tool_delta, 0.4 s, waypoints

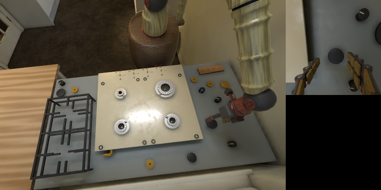R 355 669 167, -1 100 1, 99 1 14, 75. Base. Camera 747, -3 91 42, 100 4 0

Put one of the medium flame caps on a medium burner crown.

R493508553499499498500 B500500500
